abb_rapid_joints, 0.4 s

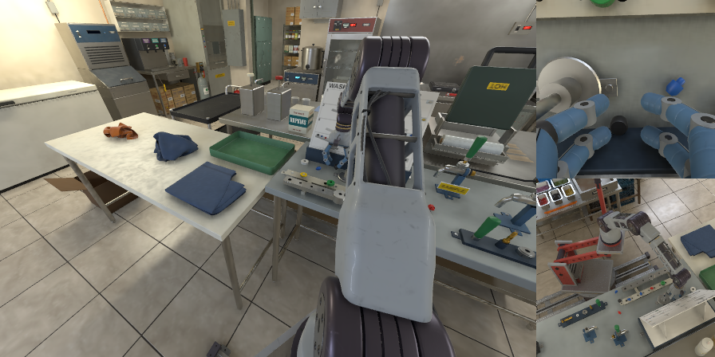R joints 46 49 71 0 62 -75, 765 -489 932, -2 2 -100, 87 49 0, 30, tips 18 -23 147, 18 23 146, -18 23 146, -18 -23 147. Torso joints 403. Base. Head -31 37. Camera 289 145 1389, 69 -41 -60, -52 -86 0
MoveAbsJ [45.6,48.7,70.6,0.2,62.3,-75.2], vmax, fine, tool0;
g_MoveTo 29.7;
Set_thumb [18.4,-22.9,146.5];
Set_index [18.4,22.8,146.5];
Set_middle [-18.4,23.0,146.2];
Set_ring [-18.4,-23.3,146.6];
Set_torso [403.0];
Set_base [0.0,0.0,0.0];
Set_head [-31.0,36.9];

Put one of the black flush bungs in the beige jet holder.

MoveAbsJ [46.4,51.1,70.1,0.6,60.9,-76.2], vmax, fine, tool0;
g_MoveTo 29.2;
Set_thumb [18.4,-22.7,146.6];
Set_index [18.4,22.7,146.5];
Set_middle [-18.4,22.5,146.2];
Set_ring [-18.4,-22.2,146.6];
Set_base [0.1,0.1,0.0];
